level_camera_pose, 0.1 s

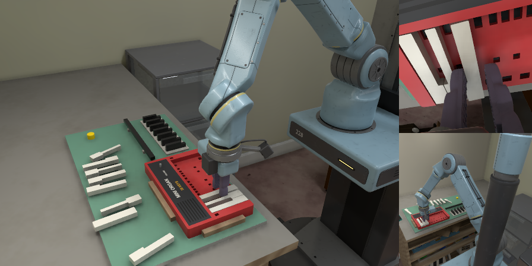R 50 468 584, 0 100 1, -46 -1 89, 18. Base. Camera 514, 0 49 87, 100 0 0
R513617396500600501454499589018 B500500500

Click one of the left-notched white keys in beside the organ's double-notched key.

R513617396500600501454499589027
